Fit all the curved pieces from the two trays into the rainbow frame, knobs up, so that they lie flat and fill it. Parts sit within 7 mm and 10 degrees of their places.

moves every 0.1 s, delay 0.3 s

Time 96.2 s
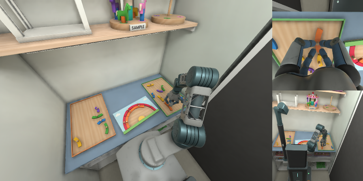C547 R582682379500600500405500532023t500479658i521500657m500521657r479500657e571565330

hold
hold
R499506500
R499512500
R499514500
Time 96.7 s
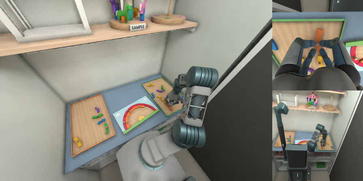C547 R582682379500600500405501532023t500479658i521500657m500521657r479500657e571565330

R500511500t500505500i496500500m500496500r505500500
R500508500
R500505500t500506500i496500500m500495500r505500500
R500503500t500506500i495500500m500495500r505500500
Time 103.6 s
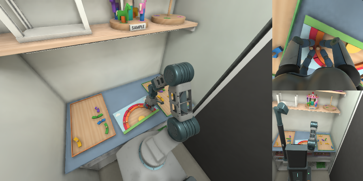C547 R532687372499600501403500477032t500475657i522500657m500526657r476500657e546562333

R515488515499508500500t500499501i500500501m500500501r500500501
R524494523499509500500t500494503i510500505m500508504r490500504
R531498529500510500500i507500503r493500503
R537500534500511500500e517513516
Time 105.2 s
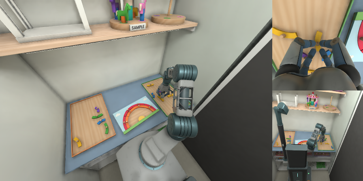C547 R567682404500600499402500519024t500479657i521500657m500522658r479500658e561572348

R500501500
R500506500
R499512500
R499513500
R500512500t500504500i496500500m500494500r505500500
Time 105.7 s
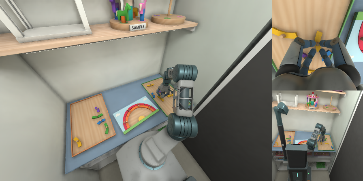C547 R567682404500600500402500519024t500479657i521500657m500522658r479500658e562572348

R500508500
R500505500t500504500i495500500m500494500r505500500
Rt500504500i495500500m500494500r505500500
Rt500504500i496500500m500494500r505500500
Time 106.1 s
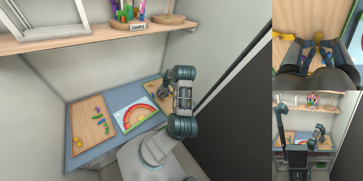C547 R566686404500600500402500519024t500479657i521500657m500522658r479500658e562575350

Rt500504500i495500500m500494500r505500500
Rt500499500i495500500m500499499r501500499
R500499500t500503498i495500497m500493496r506500496
R500496500t500507496i490500494m500488493r512500493
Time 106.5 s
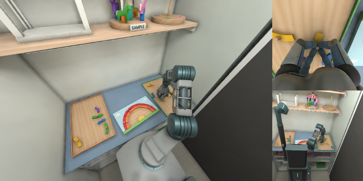C547 R566688404500600500402500519010t500484657i515500657m500514658r485500658e562575350

R500489500
R499483500
R498480498500499500500
R495480495500497500500
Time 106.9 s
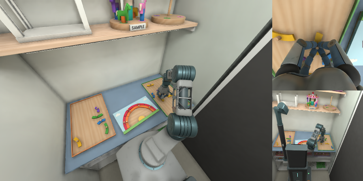C547 R566687404500600500402500519008t500485657i514500657m500512658r486500657e562575350

R489484489500495500500
R483488484500493500500
R475493477500492500500e491488480
R469496471500491500500e489488478
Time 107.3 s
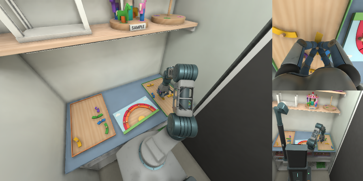C547 R565679403500600500402500517008t500485657i513500657m500512658r487500657e561570346

R465498466499491500500
R463500465499491500500
R462501464500491500500t500507496i489500494m500488493r512500494
R462500464500492500500
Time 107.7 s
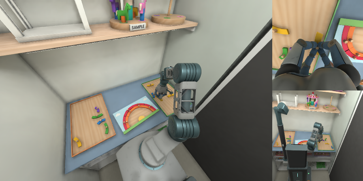C547 R556675394500600501400500506008t500485657i513500657m500512658r487500657e557564338

R464500466499492500500t500508496m500487493
R467501469499491501500
R474503475499491501500t500509496i487499493m500486493r514499493
R481504481500492500500i487499493r514499493
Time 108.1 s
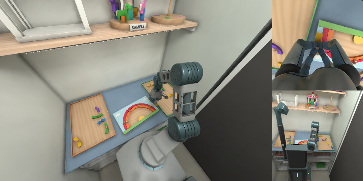C547 R540675379501600501400501493007t500485656i513500657m500512657r487500657e551559329

R488506489500494500500i487499493r514499493
R493506495i487499493r514499493
R498505497499499501500
R500503499
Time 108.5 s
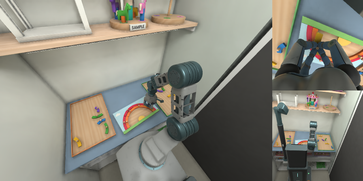C547 R529676368500600501402501481007t500486657i513500657m500512657r487500657e546556324

hold
R500501501
hold
hold
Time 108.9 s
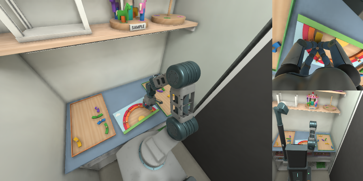C547 R527678366500600500402500478007t500486657i513500657m500512658r487500657e545557325

hold
R499505500500499500500
R499510500
R499513500500499501500
R500512500
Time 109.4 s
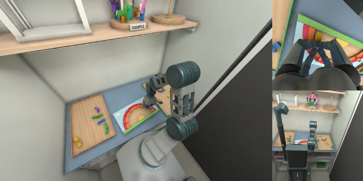C547 R527678367500600500402500478007t500486657i513500657m500512658r487500657e545557325

R501511500
R500510500e499505504
R503508500e501506503
R506506501i487499492m499486492r514499492
